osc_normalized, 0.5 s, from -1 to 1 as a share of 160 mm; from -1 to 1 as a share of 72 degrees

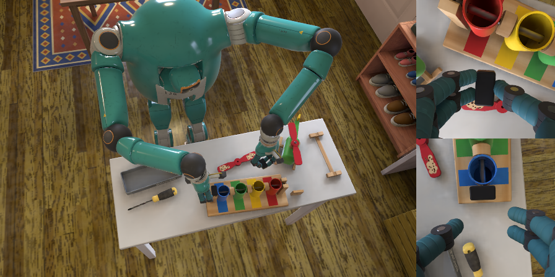R 545 4 182, 2 20 -98, 100 -9 0, 48, tips 0 -33 145, 12 32 147, -12 32 146. L 482 248 135, 18 4 -98, 24 -97 0, 15, tips 0 16 144, 12 -16 146, -12 -16 146. Base. Camera 853 -122 1238, -42 15 -90, 23 97 6

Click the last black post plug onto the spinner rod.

[0.000, 0.000, 0.000, 0.000, 0.000, 0.000, 0.24, 0.000, 0.000, 0.000, 0.000, 0.000, 0.000, 0.000, 0.000, 0.000, 0.281, 0.393, 0.120, 0.002, -0.013, -0.231, 0.99, 0.000, 0.000, 0.000, 0.000, 0.006, -0.007, 0.000, 0.000, 0.000, 0.000, 0.000, 0.000]
